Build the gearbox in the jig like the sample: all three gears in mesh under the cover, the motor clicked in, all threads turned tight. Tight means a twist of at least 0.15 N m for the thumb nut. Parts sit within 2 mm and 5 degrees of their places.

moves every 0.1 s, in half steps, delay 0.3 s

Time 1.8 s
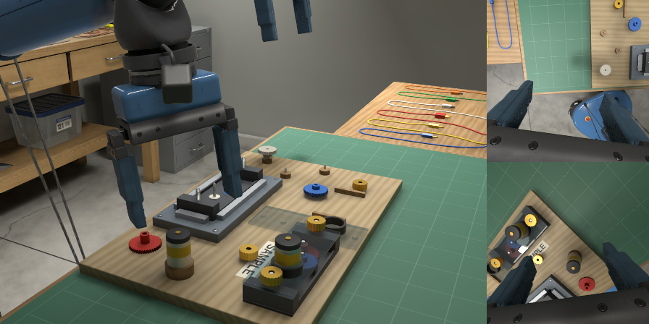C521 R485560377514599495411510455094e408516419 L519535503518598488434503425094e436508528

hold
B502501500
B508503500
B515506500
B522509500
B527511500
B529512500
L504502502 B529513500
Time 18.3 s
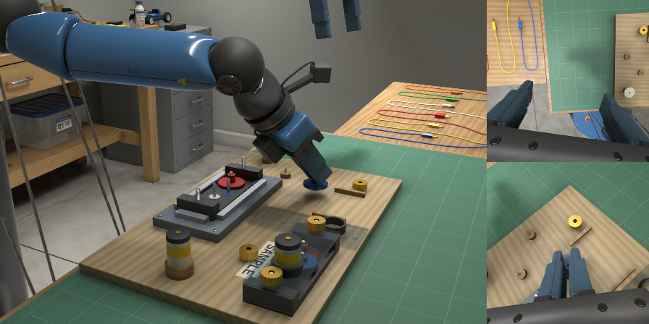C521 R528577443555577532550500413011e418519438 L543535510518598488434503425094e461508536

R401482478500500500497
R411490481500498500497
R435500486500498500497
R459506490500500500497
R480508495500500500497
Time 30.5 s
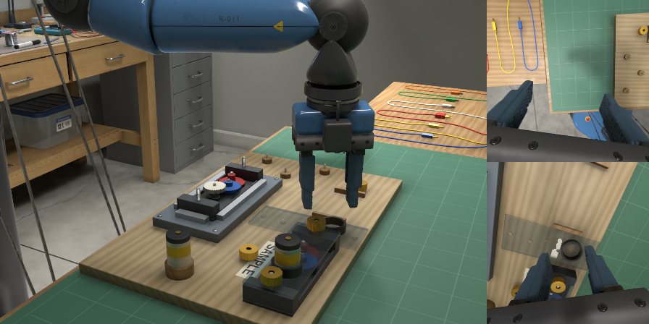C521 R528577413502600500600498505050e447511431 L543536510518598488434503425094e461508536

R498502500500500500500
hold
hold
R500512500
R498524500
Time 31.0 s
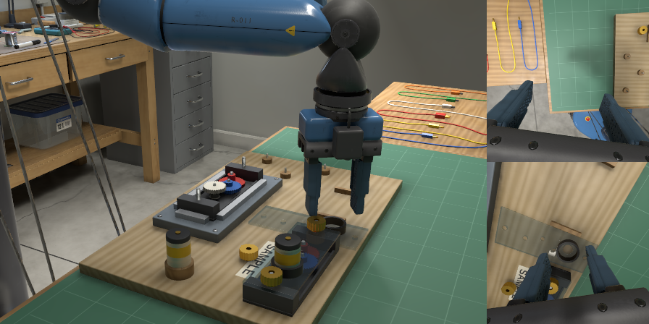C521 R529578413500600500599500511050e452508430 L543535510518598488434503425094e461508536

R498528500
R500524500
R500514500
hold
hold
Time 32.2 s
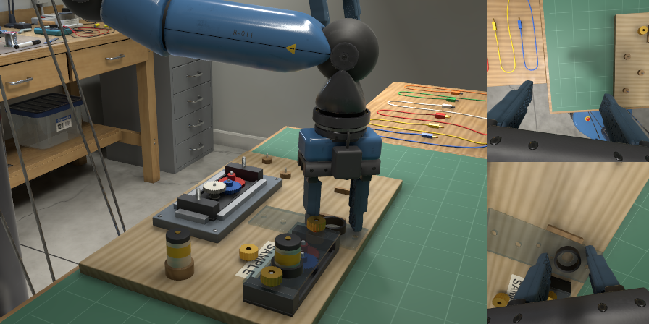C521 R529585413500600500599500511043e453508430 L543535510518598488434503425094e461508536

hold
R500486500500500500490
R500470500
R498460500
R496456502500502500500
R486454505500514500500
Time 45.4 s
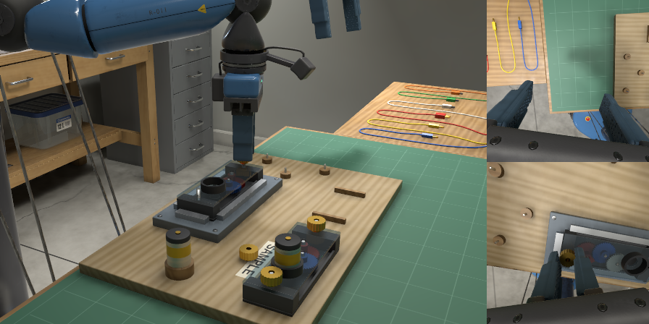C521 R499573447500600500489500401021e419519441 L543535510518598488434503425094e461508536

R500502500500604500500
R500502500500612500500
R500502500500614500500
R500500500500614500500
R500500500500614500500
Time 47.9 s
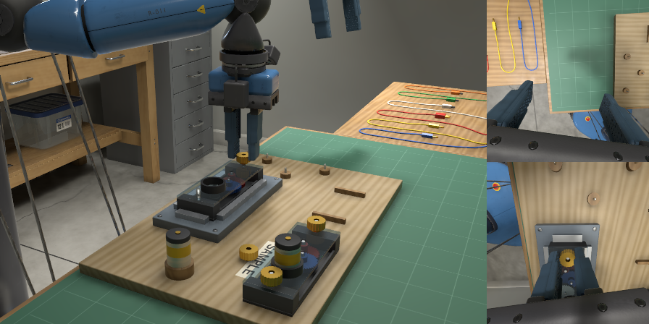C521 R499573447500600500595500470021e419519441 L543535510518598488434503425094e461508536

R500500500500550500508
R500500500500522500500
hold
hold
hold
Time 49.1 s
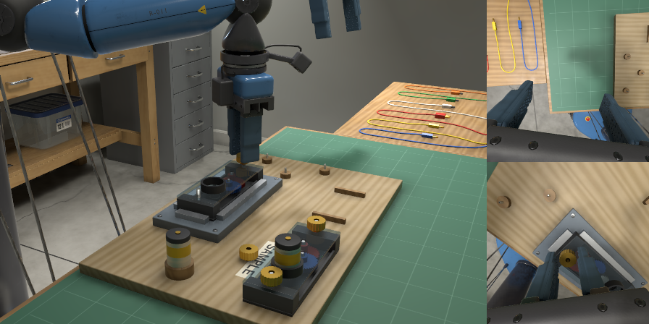C521 R499573447500600500549500413029e419519441 L543535510518598488434503425094e461508536

R500498500500392500500
R500500500500392500500
R500500500500392500500
R500500500500392500500
R500500500500392500500
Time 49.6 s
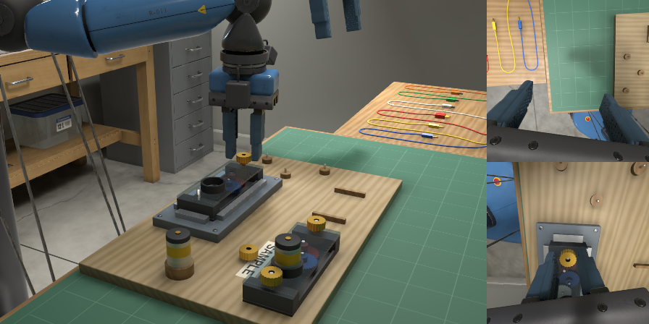C521 R499573447500600500599500486029e419519441 L543535510518598488434503425094e461508536

R500500500500392500500
R498500500500392500500
R498500500500392500500
R500500500500392500500
R500500500500392500500
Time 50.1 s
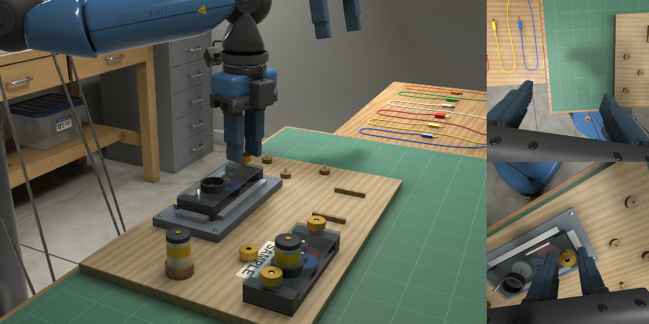C521 R499573447500600500563500578029e419519441 L543535510518598488434503425094e461508536

R500498500500392500500
R500498500500392500500
R500500500500392500500
R500500500500392500500
R500500500500392500500
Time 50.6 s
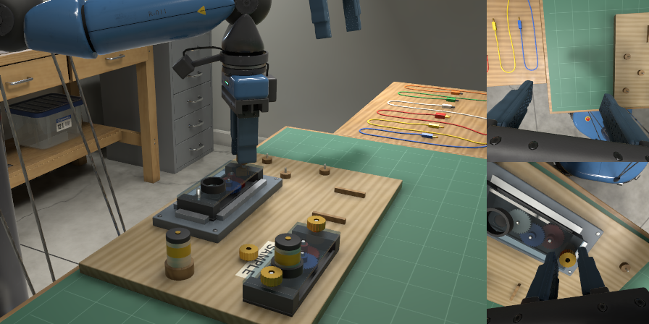C521 R499573447500600500466500594029e419519441 L543535510518598488434503425094e461508536

R500500500500392500500
R500500500500392498500
R498500500500392498500
R498500500498396500500
R500498500498410500500
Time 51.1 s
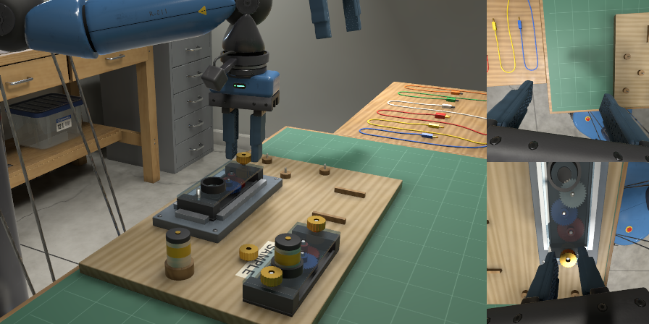C521 R499573447500600500402500519029e420519441 L543535510518598488434503425094e461508536

R500498500500430500483
R500500500500462500500
R500500500500488500500
hold
hold
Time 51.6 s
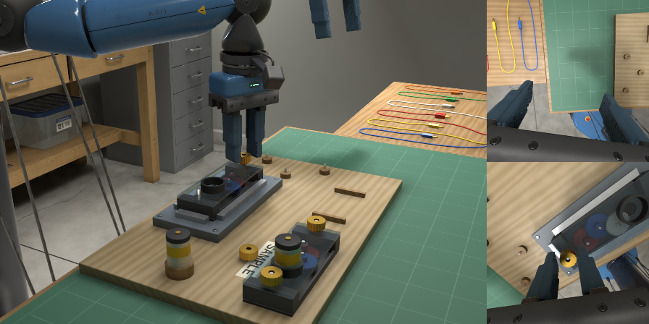C521 R499573447500600500423500436029e419519441 L543535510518598488434503425094e461508536

hold
R500500500500506500500
R500500500500530500500
R500500500500558500500
R500500500500586500500
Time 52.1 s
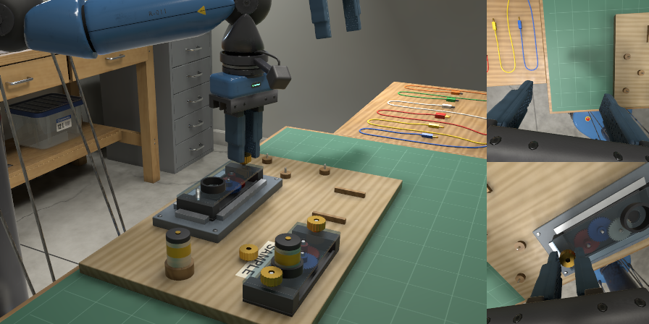C521 R499573447500600500427500432022e419519441 L543535510518598488434503425094e461508536

R500500500500606500500
R500500500500614500500
R500500500500616500500
R500500500500616500500
R500500500500616500500
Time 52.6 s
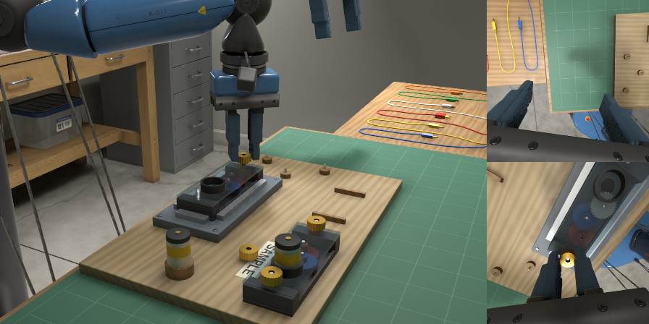C521 R499573447500600500401500488022e419519441 L543535510518598488434503425094e461508536

R500500500500616500500
R500500500500616498500
R500500500500616498500
R500500500500616500500
R500500500500616500500
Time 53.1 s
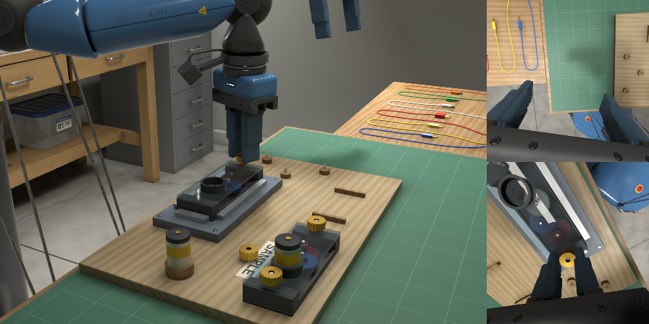C521 R499573447500600500445500583022e420519441 L543535510518598488434503425094e461508536

R500500500500616500500
R500500500500616500500
R500500500500616500500
R500500500500616500500
R500500500500616500500
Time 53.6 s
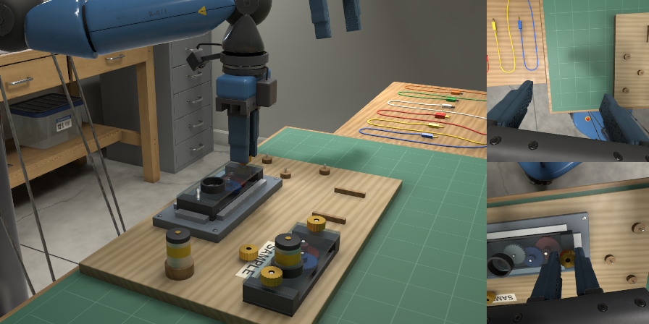C521 R499573447500600500550500587022e419519441 L543535510518598488434503425094e461508536

R500500500500616500500
R500500500500616500500
R500500500500618500500
R500500500500614500500
R500500500500600500500
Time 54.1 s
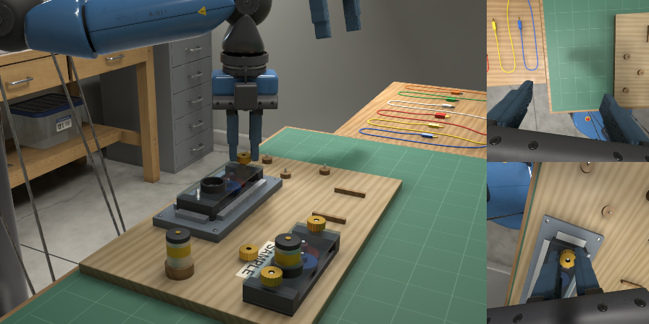C521 R499573447500600500600500495022e419519441 L543535510518598488434503425094e461508536

R500500500500584500510
R500500500500552500507
R500500500500522500500
hold
hold
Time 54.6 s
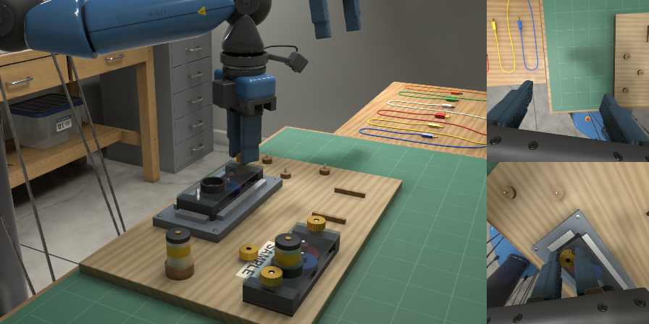C521 R499573447500600500551500414022e419519441 L543535510518598488434503425094e461508536

hold
hold
hold
R500498500500472500500
R500498500500442500500
R500498500500418500500
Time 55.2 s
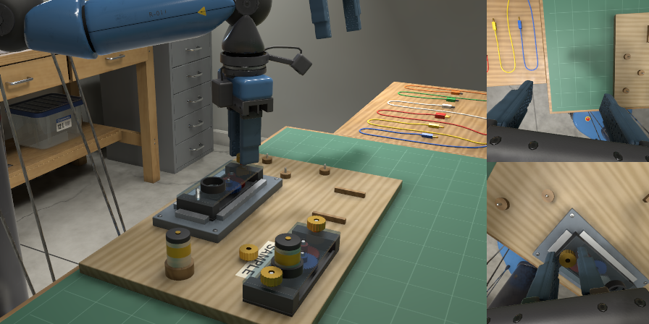C521 R499574447500600500542500409029e419519441 L543535510518598488434503425094e461508536

R500500500500402500500
R500500500500394500500
R498500500500392500500
R498498500500392500500
R500498500500392500500
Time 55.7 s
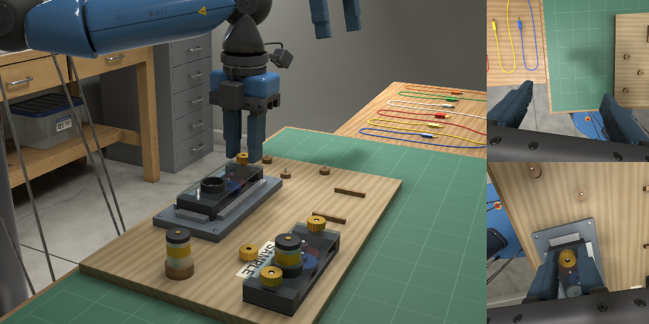C521 R499573447500600500590500457029e419519441 L543535510518598488434503425094e461508536

R500500500500392500500
R500500500500392500500
R500500500500392500500
R500500500500392500500
R500500500500392500500
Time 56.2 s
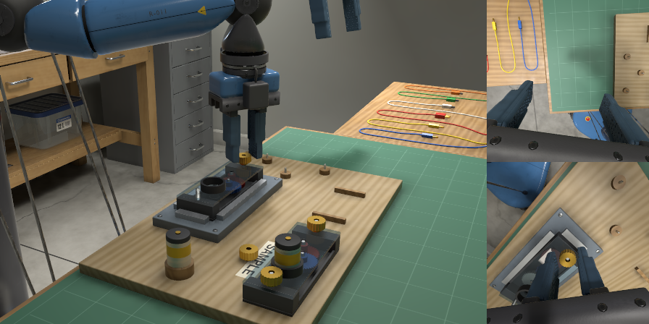C521 R499573447500600500583500555029e419519441 L543535510518598488434503425094e461508536

R500498500500392500500
R500498500500392500500
R498500500500392500500
R498500500500392500500
R500500500500392500500
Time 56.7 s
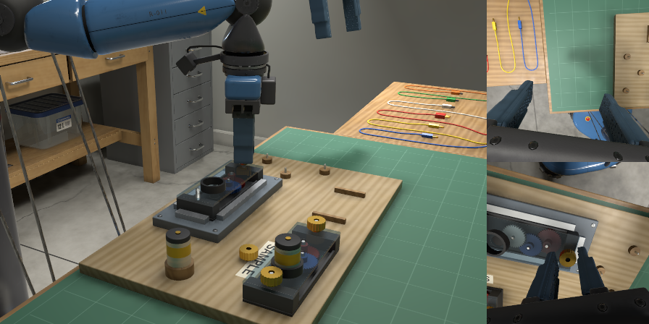C521 R499573447500600500495500600029e419519441 L543535510518598488434503425094e461508536

R500500500500392500500
R500500500500392500500
R500498500500392500500
R500498500500392498500
R500500500500392498500
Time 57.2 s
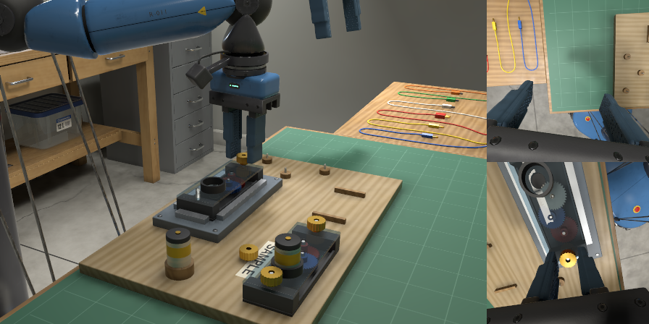C521 R499573447500600500412500548029e419519441 L543535510518598488434503425094e461508536

R498500500498396500500
R500498500498410500500
R500498500500432500483
R500500500500462500500
hold
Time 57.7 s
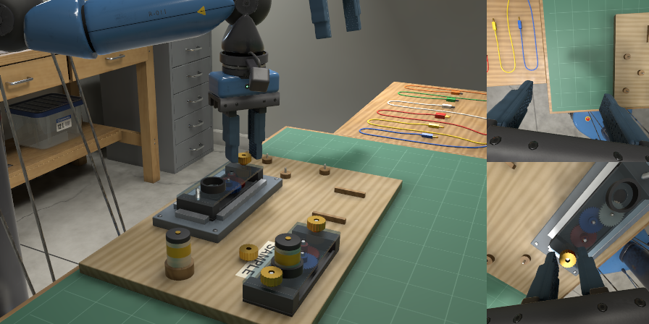C521 R499573447500600500412500452029e419519441 L543535510518598488434503425094e461508536

R500500500500498500500
hold
hold
R500500500500506500500
R500500500500530500500
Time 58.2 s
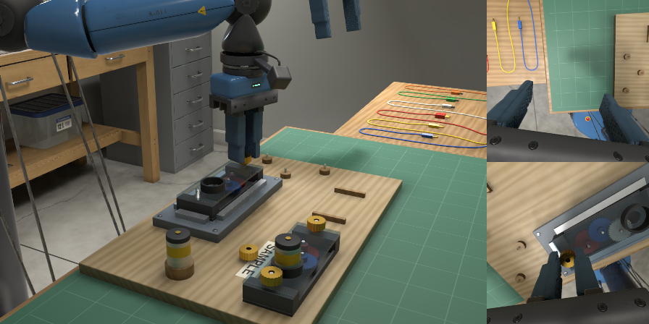C521 R499573447500600500427500432021e419519441 L543535510518598488434503425094e461508536

R500500500500558500500
R500500500500586500500
R500500500500606500500
R500500500500614500500
R500500500500616500500
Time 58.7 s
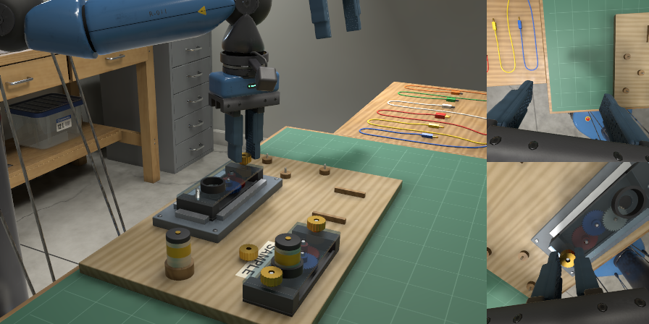C521 R499573447500600500409500458021e419519441 L543535510518598488434503425094e461508536

R500500500500616498500
R500500500500616498500
R500500500500616500500
R500500500500616500500
R500500500500616498500
